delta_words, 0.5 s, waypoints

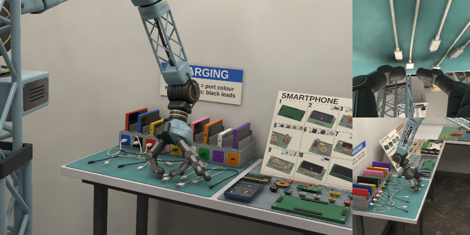R -7 475 1454, -15 87 -47, 88 -10 -46, 18, tips 0 -22 158, 30 125 157, 0 20 160, -30 125 157. Camera 495, 1 20 98, 100 -5 0

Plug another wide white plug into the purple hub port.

R left 1 down 13 near 1 tipaway 0 close 1t500500500i500499500m500500501
